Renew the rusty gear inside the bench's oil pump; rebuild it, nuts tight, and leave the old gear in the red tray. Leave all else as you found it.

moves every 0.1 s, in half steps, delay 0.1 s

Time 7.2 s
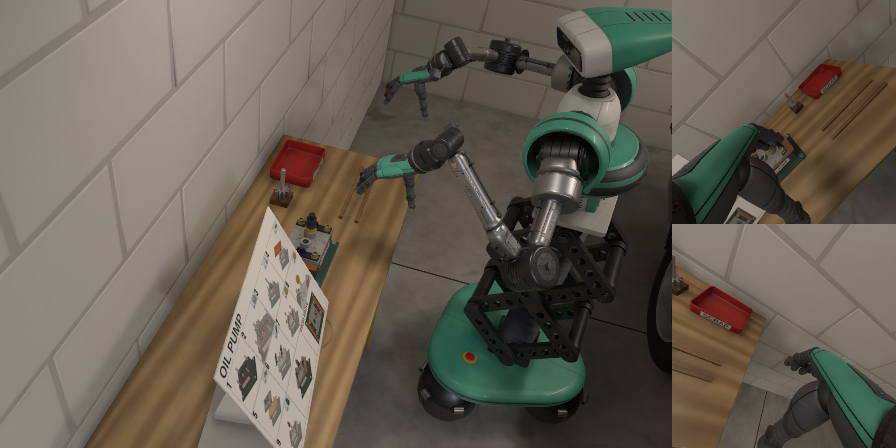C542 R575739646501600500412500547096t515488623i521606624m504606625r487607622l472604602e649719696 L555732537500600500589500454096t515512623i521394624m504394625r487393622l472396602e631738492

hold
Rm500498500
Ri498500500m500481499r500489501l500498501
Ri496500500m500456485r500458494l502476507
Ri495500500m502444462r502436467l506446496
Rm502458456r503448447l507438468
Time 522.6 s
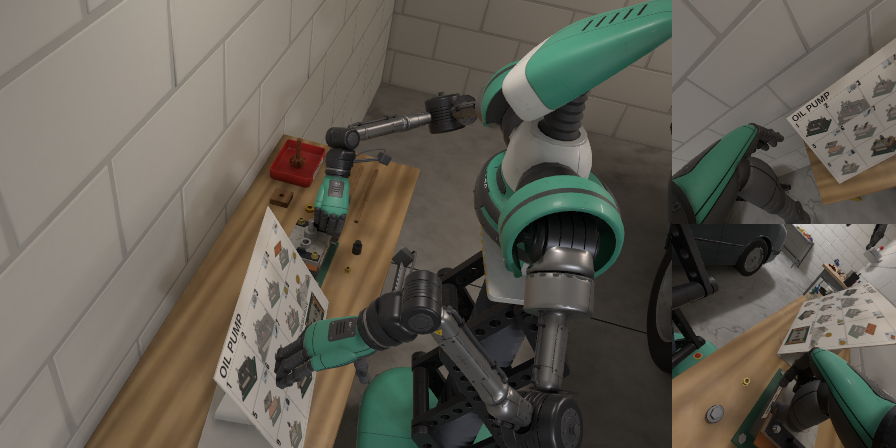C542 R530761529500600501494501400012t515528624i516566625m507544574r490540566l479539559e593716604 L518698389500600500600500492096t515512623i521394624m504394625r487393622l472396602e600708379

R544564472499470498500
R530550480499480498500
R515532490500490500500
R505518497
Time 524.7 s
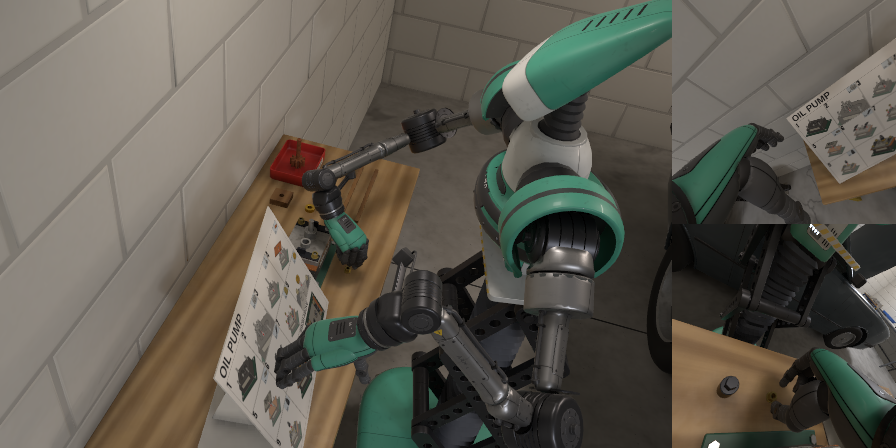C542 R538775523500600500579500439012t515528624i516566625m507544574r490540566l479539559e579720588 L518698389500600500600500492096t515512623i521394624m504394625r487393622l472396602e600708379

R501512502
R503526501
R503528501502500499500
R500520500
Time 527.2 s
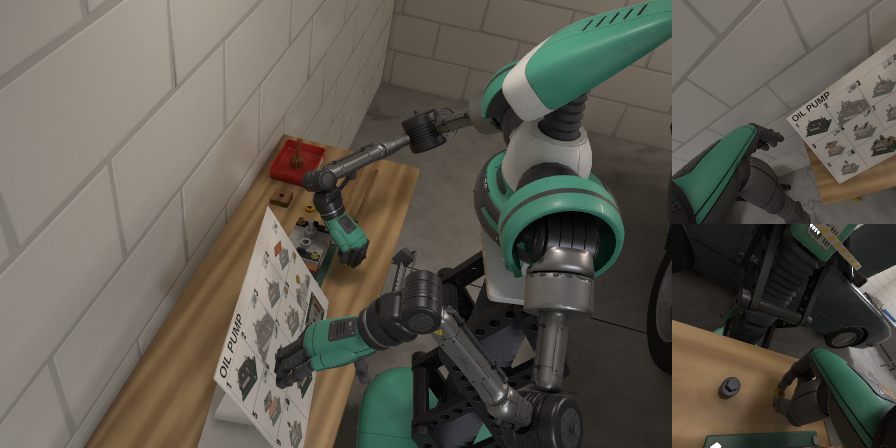C542 R538775524501600501579500438000t515536624i516559625m507544566r491540559l479540554e579720588 L518698389500600500600500492096t515512623i521394624m504394625r487393622l472396602e600708379

hold
R499496498m500501498r499501499l500501499
R489478498500502500500
R477456498500504500500
R457432497497508499500r500501499l500501499
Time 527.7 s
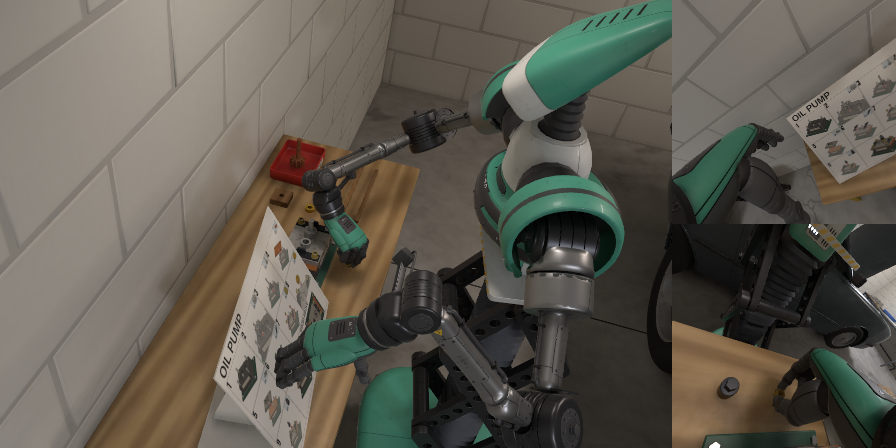C542 R538774523501600501578500438001t515536624i516559625m507545563r490541557l478541552e578720588 L518698389500600500600500492096t515512623i521394624m504394625r487393622l472396602e600708379

R437420495497512499500
R417426494499514498500
R406440492499516498500
R396460491497518499500
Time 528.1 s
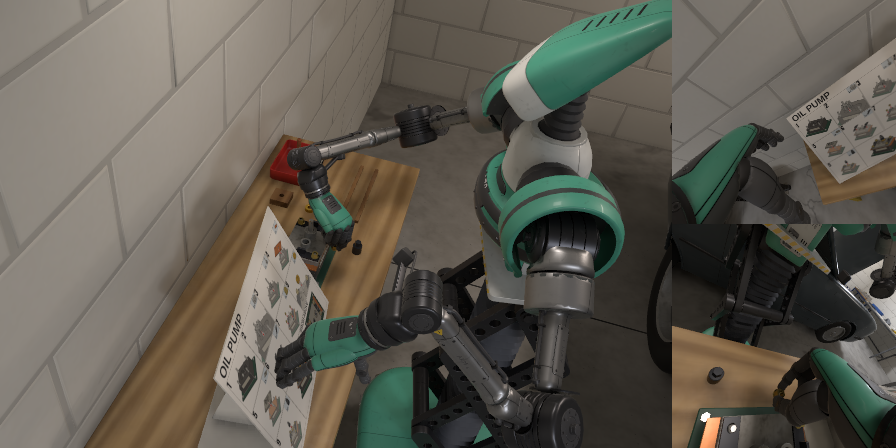C542 R526760523501600500574499432001t515536624i516559625m507545563r490542556l478542551e571714584 L518698389500600500600500492096t515512623i521394624m504394625r487393622l472396602e600708379

R396480491497520499500
R412504493499516498500
R435522495500512500500
R463526498
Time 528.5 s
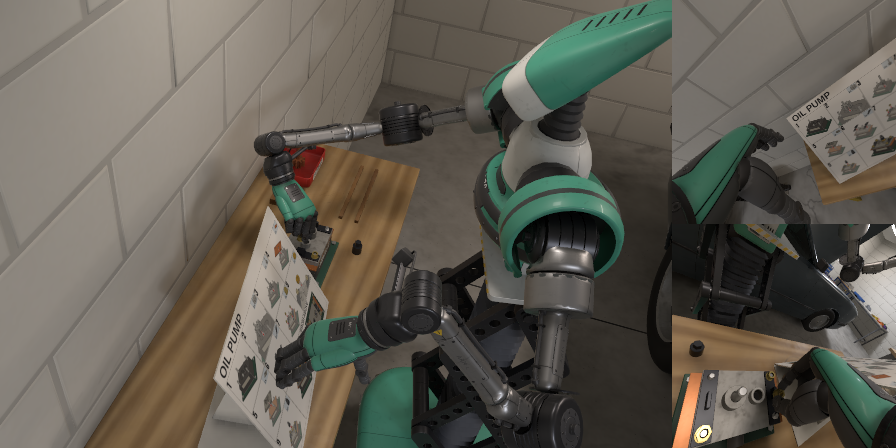C542 R506755521503600498564496424001t515536624i516559625m507545563r490542556l478542551e560707572 L518698389500600500600500492096t515512623i521394624m504394625r487393622l472396602e600708379

R484520498499504503500
R496512501
R501506502
hold
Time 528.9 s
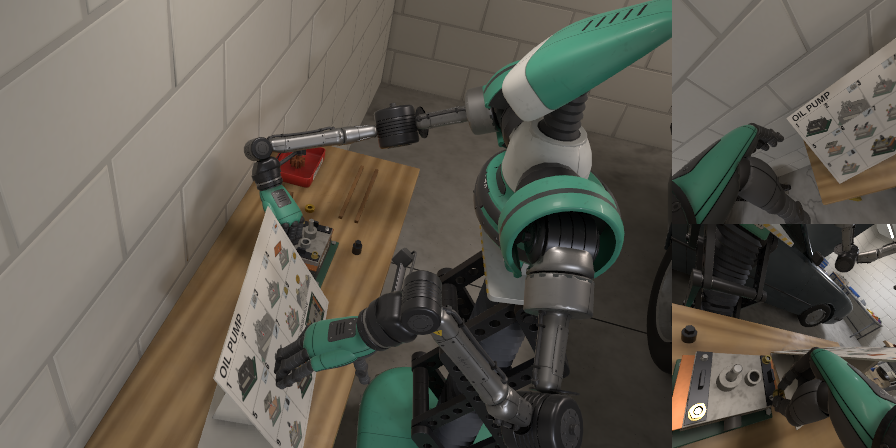C542 R501759520503600498562496421001t515536624i516559625m507545563r490542556l478542551e558705567 L518698389500600500600500492096t515512623i521394624m504394625r487393622l472396602e600708379

hold
R498504501t503516494i503483493r500501500
R498508501t503517494
R498510501i502482493
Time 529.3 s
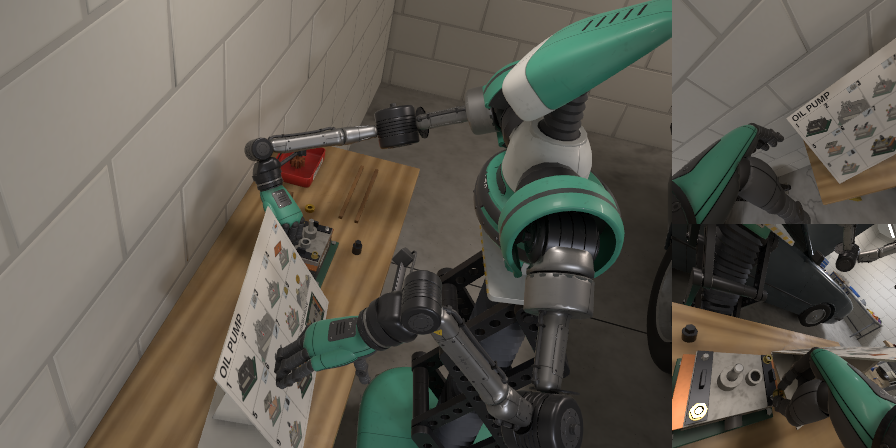C542 R501760521503600498562497421001t515536624i517559625m507545563r490542556l478542551e558705567 L518698389500600500600500492096t515512623i521394624m504394625r487393622l472396602e600708379

R500512500500506500500
R502510499503544501500e527526549
R504506499508588502500e558546589
R506504501507614503500
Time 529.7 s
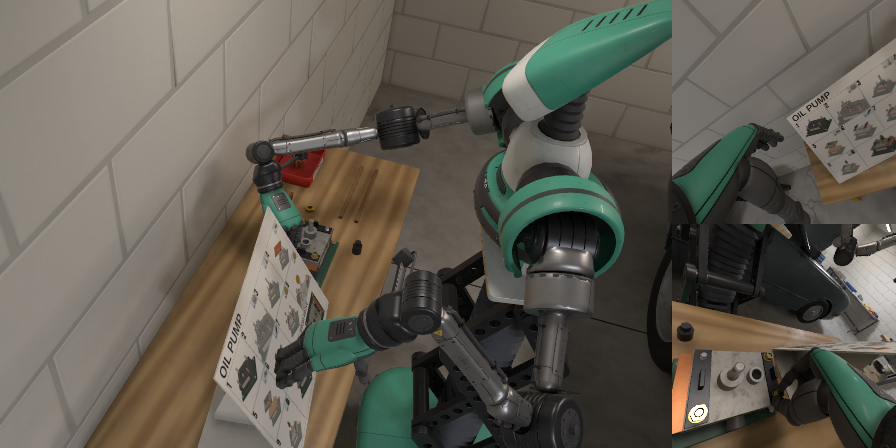C542 R500762520502600499553498415001t517536624i516559625m507545563r490543556l478542551e559707569 L518698389500600500600500492096t515512623i521394624m504394625r487393622l472396602e600708379

R503504501503622501500
R502504499500622500500
R503504498498620501500
R503504498498618501500
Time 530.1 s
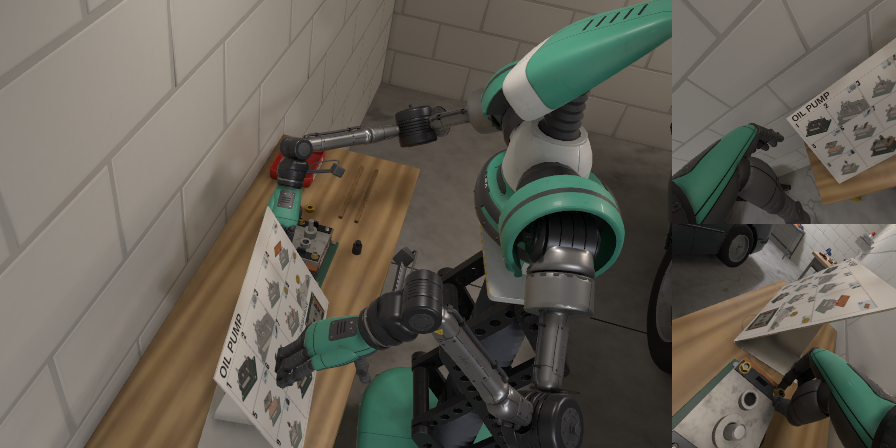C542 R501762520501600502474502403001t516536624i516558625m507545563r490543556l478542551e574716587 L518698389500600500600500492096t515512623i521394624m504394625r487393622l472396602e600708380

R503504498498618501500
R501504497500620500500
R499504496500622500500t503516494i503484494
R501502497500592500500t501507498i501493498
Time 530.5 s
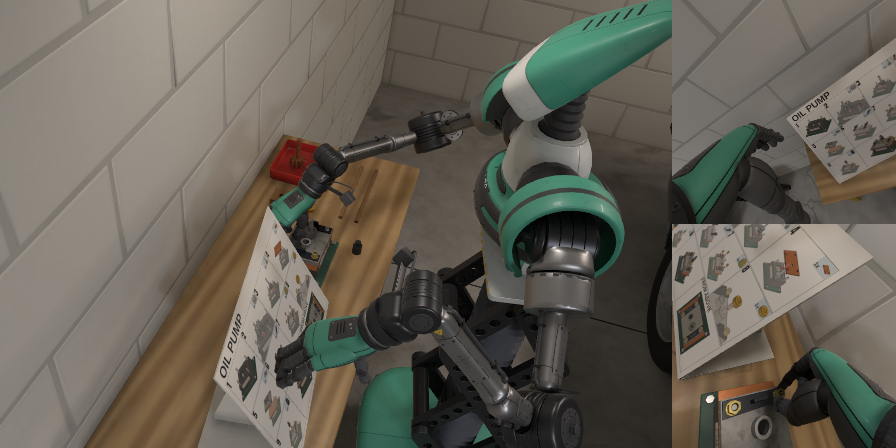C542 R501762520501600501412501453001t515536624i516558625m507545563r490543556l478542551e583723589 L518698389500600500600500492096t515512623i521394624m504394625r487393622l472396602e600708379

R501502497501546502500t501500500i500501500
Rt501499500
Rt501499500i499502500
R500502500500466500500t501499500i500502500
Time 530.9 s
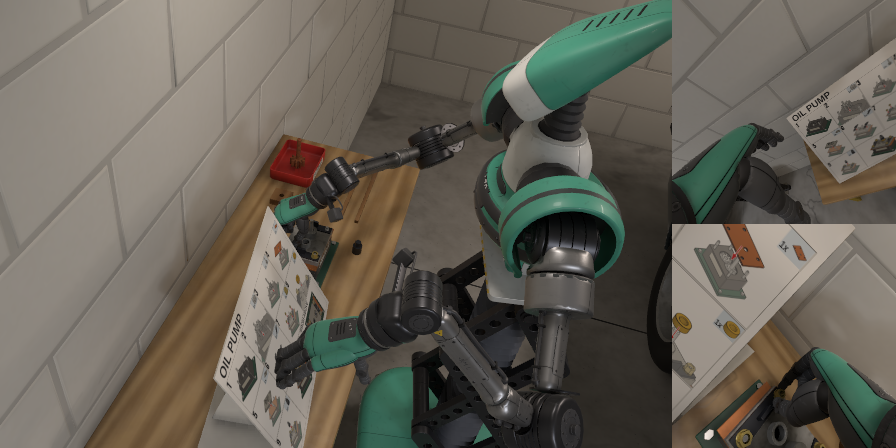C542 R501762520500600501400500493003t514534624i516560625m507545563r490543556l478542551e584728582 L518698389500600500600500492096t515512623i521394624m504394625r487393622l472396602e600708379

R500502500500418500500t501498500i500503500
R499500503500388500500
R501498504500382500500t500498500
R499496506497382499500
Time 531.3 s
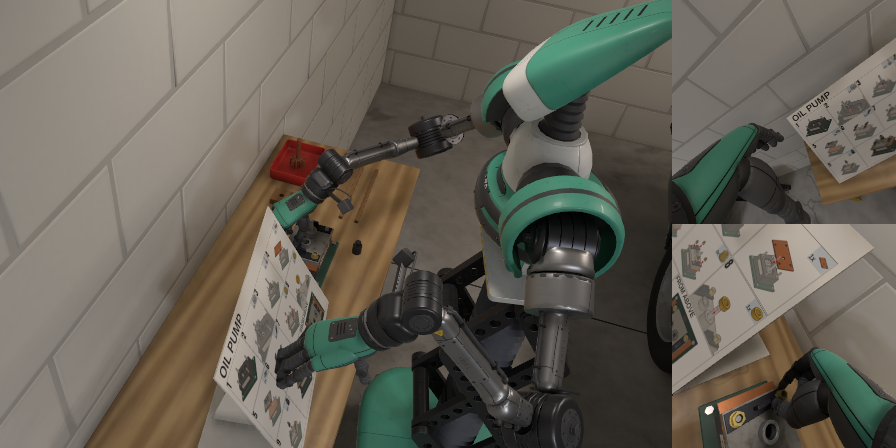C542 R501762520501600502414502449007t515532624i516563625m507545563r490543556l478542551e583723589 L518698389500600500600500492096t515512623i521394624m504394625r487393622l472396602e600708379

R499498503497384499500m500499503r500499502l500499502
R498496501497382499500t500499500m500498504r500498504l500498503
R499498498497378499500l500498503
R497496499497378499500m500499503r500499504l501499503
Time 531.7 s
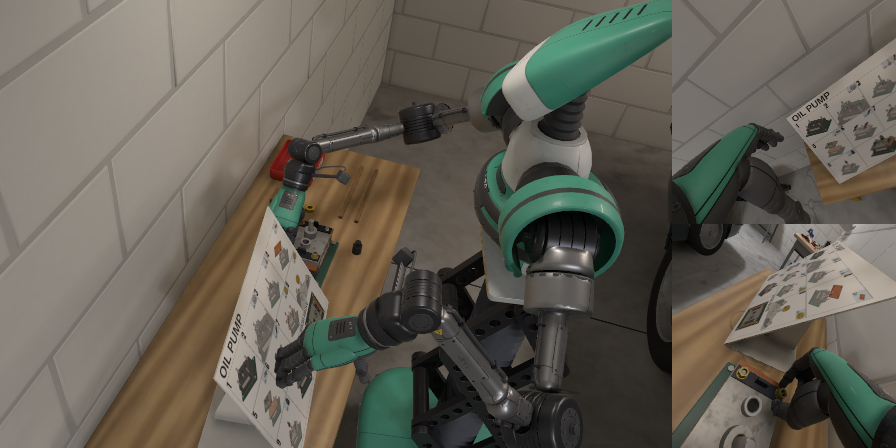C542 R501763521500600502478502402008t515531624i516564625m507544565r490542558l478541552e573715588 L518698389500600500600500492096t515512623i521394624m504394625r487393622l472396602e600708379

R500498500499378498500m500499503r500499504l501499504
R500498500500404500500t500504500i500496500m499500508r500499506l501499505
R500496500500448500500
R501498502t500504500i500496500
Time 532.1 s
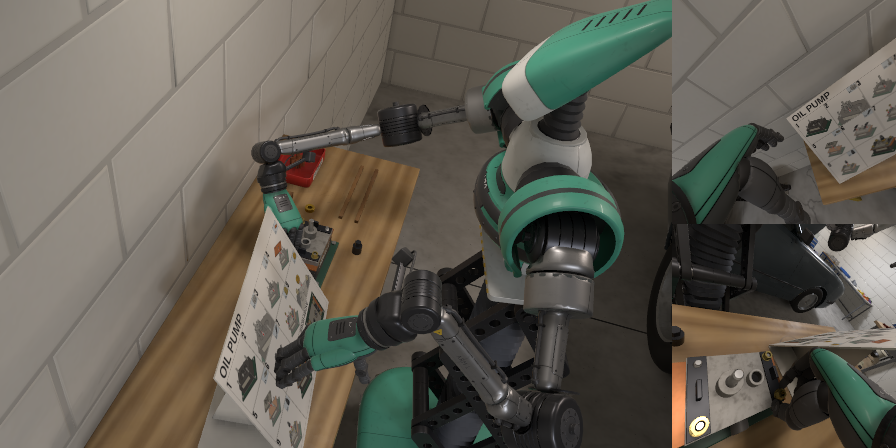C542 R501762520500600500555500417007t515531624i516563625m507542570r490540563l479539557e559706570 L518698389500600500600500492096t515512623i521394624m504394625r487393622l472396602e600708379

R502498503502500499500t500503499i500496499m500501501
R501500502502528499500t501506498i501494498m500501498r500501498l500500499
R500502500500572500500t501507498i501493498m500500497l500500498
R501502502500606500500t501508498i501493498m500500497r500500497
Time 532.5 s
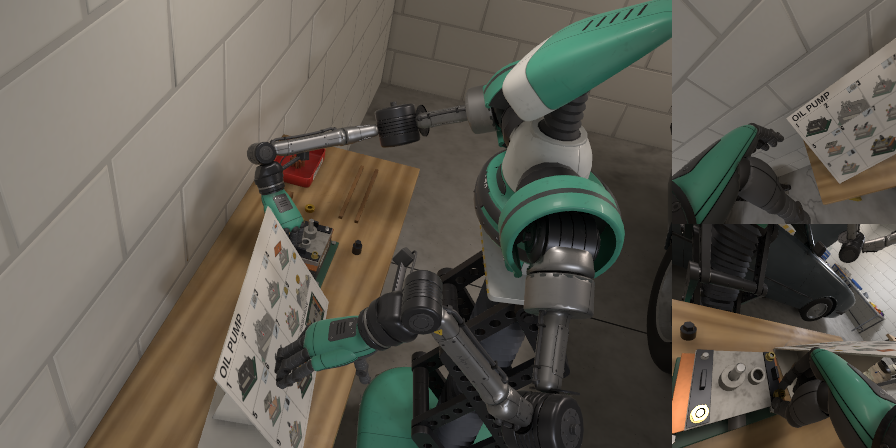C542 R501762520501600501556500417002t515534624i516559625m506544574r490540566l479539559e559706570 L518698389500600500600500492096t515512623i521394624m504394625r487393622l472396602e600708379

R501500502500620500500t501509498i501492498m500500497r500500497l500500498
R503502501500620500500t501510497i501491497m500500497l500501498
R502502499498618501500t502511497i502489497m500500497r500501498l501501498
R501502497498618501500t502511496i502488496m500500497r500501498l501501498e563542528
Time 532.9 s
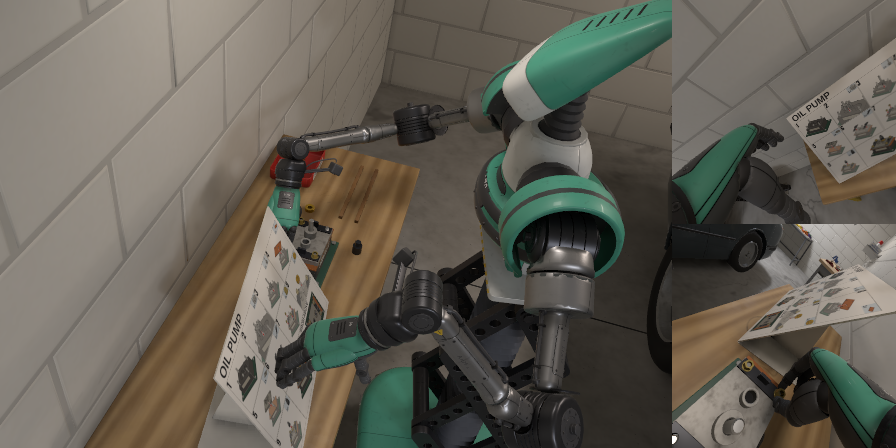C542 R501762520501600502481502402001t515535624i516559625m506544570r490540562l478539556e573715586 L518698389500600500600500492096t515512623i521394624m504394625r487393622l472396602e600708379

R501502497500618500500t502512496i502487495m500500497r500501498l500501498
R501502497500618500500t503514495i502486495r499501498e540552474
R499502498501620502500
R499500498501606502500t502509497i501491497r500500499l500500499
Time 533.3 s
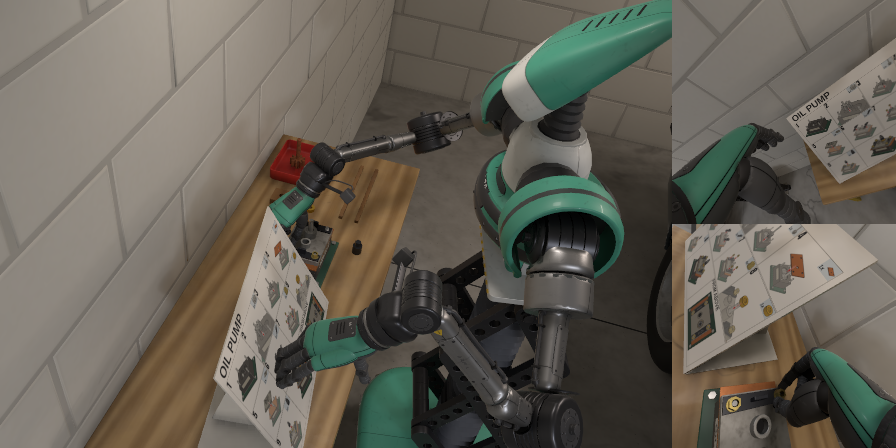C542 R501762520501600501416501446001t514535624i516558625m506544567r490542560l479541554e583723588 L518698389500600500600500492096t515512623i521394624m504394625r487393622l472396602e600708379

R499500498501564502500t500502500i500499500r501500501l501500500
Rt500499500i500501500m500500501
R500500500502504499500t500499500i500502500r500500501
Rt501499500i500502500
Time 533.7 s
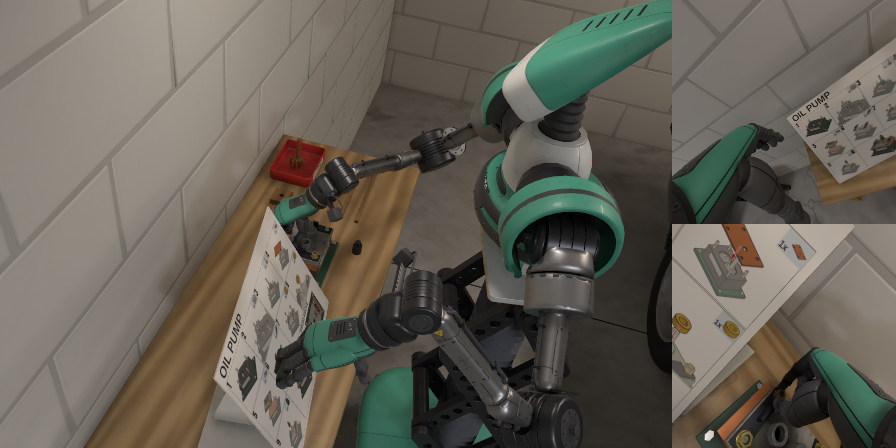C542 R501762520500600500400500493003t513534624i516559625m506544567r491542560l479541554e585729580 L518698389500600500600500492096t515512623i521394624m504394625r487393622l472396602e600708379

Rt501498500i500503500
hold
hold
Rr500500501l500499501
R500500500500486500500t500499500
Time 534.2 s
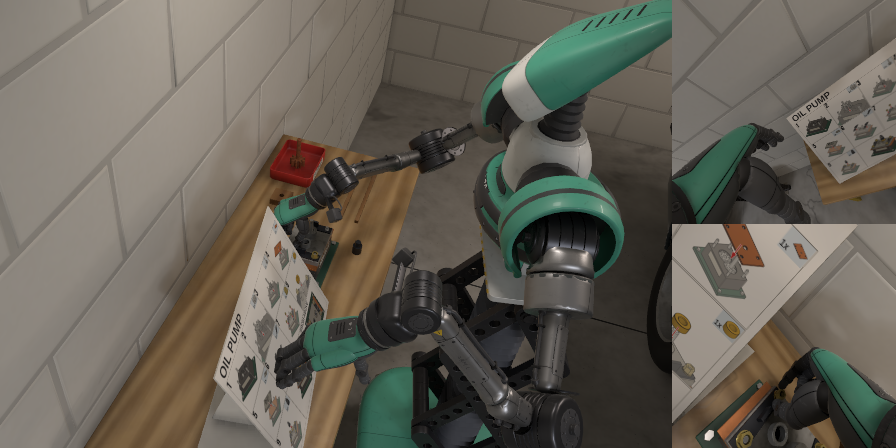C542 R501762520501600501400501493006t514532624i516562625m506544567r490542560l479541554e585729580 L518698389500600500600500492096t515512623i521394624m504394625r487393622l472396602e600708379

R503500501500448500500
R503500501501412502500
R502500503500396500500m500500502r500499501l500500502
R501500504498394501500t501499500i499501500m500499504r500499503
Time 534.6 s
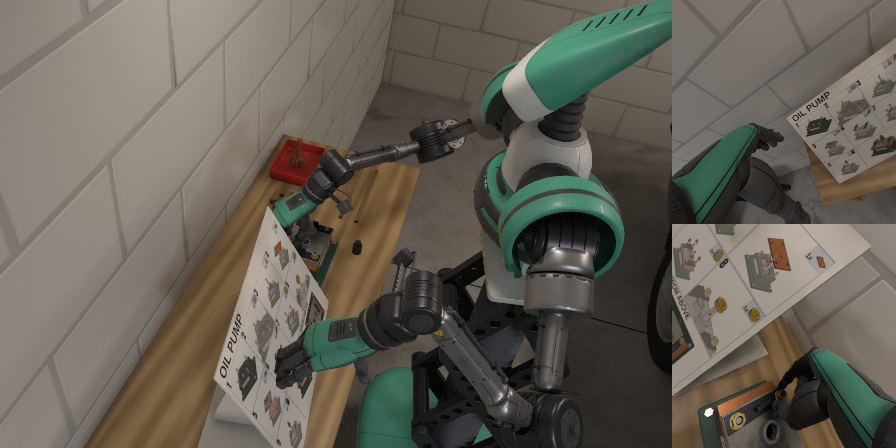C542 R501762520500600502412501453007t514531624i516562625m506544567r491542561l479540555e584726586 L518698389500600500600500492096t515512623i521394624m504394625r487393622l472396602e600708379

R498498504497394499500r500499503
R498498501497394499500m500500502l500500502
R499496498497394499500m500500502r500500501
R500498500497394499500m500500502r499500502
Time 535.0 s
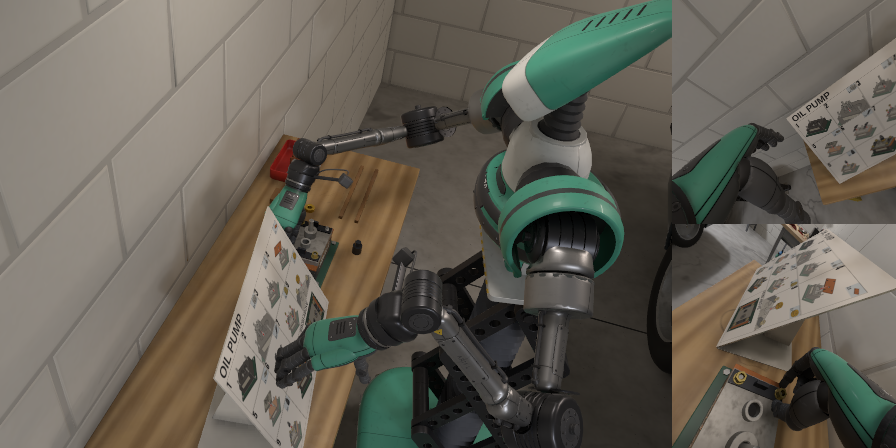C542 R501763520500600502466502406008t515530624i515564625m506543571r491540564l478540557e577718589 L518698389500600500600500492096t515512623i521394624m504394625r487393622l472396602e600708379

R500498500499394498500m500500502l500500501
R500498500500394500500m500501502
R500498500500394500500r500500501
R500498500500410500500t500503500i500496500l501499501
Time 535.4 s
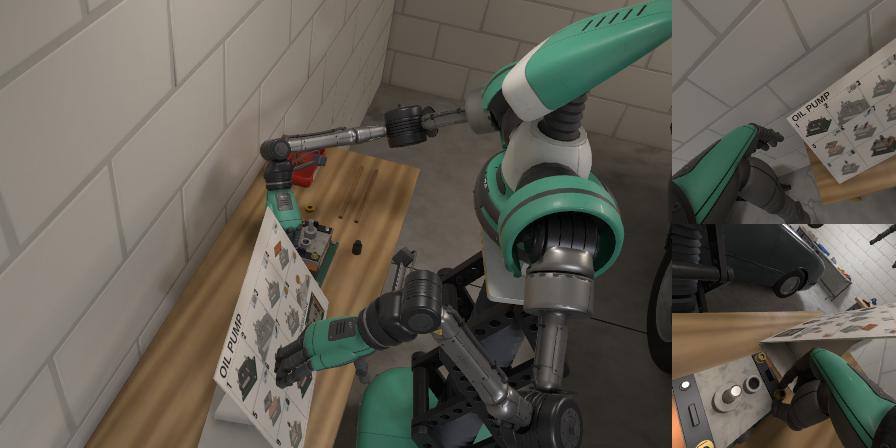C542 R501762521500600501539501408008t515530624i515564625m507543573r490540566l478540559e564711577 L518698389500600500600500492096t515512623i521394624m504394625r487393622l472396602e600708379

R500498500500448500500t500504500
Ri500495500
Rt500499500i500499500
R501500502500520500500t501506498i501493498m500500499r500500499l500500499
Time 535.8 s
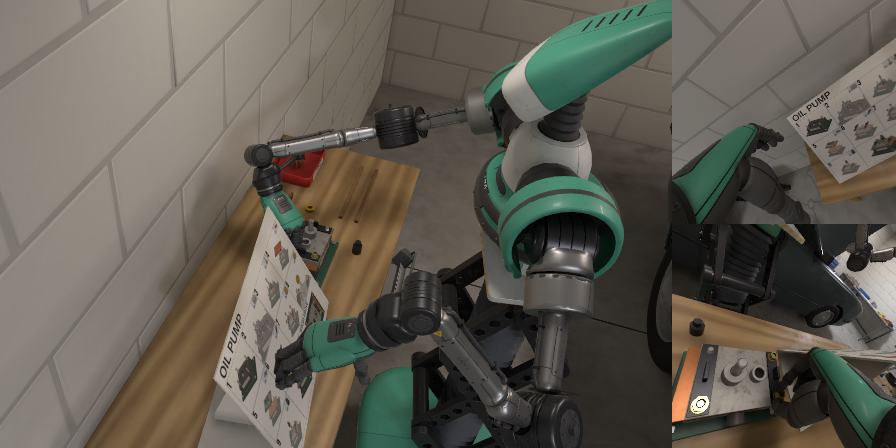C542 R501762520501600500566500425004t515533624i516560626m507544574r490540566l479539560e557705566 L518698389500600500600500492096t515512623i521394624m504394625r487393622l472396602e600708379

R500502500502562499500t502512496i502488495m500500497r500500497l500500497
R498502501502602499500t501510497i501490496
R501500502500620500500t501511497i502490497m500500497r500500497
R501500502499624503500t501512497i502489497m500500497r500500497l501501498e581542588
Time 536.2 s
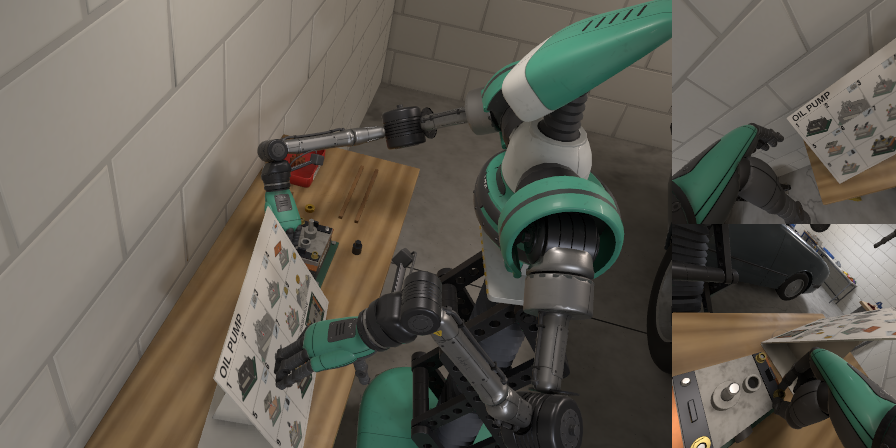C542 R501762520501600502524501403002t515534624i516558624m507544571r490540564l479539557e563711575 L518698389500600500600500492096t515512623i521394624m504394625r487393622l472396602e600708379

R501500502499622503500t502513496i502488496m500500497l501501498
R502502499498618501500t502513496i502486495m500500497r500500497l501501498
R502502499498618501500t503515495i503483493m500500497r500500497l500500498
R502502499500618500500
